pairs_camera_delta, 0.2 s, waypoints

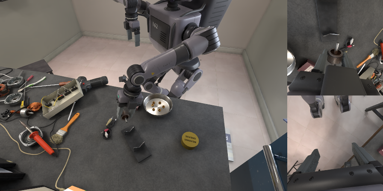R -62 -337 880, 2 69 72, 48 63 -61, 94. L -84 85 638, -28 76 59, -90 0 -44, 43. Camera 610, -2 -69 -72

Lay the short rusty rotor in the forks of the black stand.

R: position x=+0 y=+0 z=+0 | L: position x=+25 y=+35 z=-30 rotation rx=-0.2 ry=-0.7 rz=-0.6 grip=-10
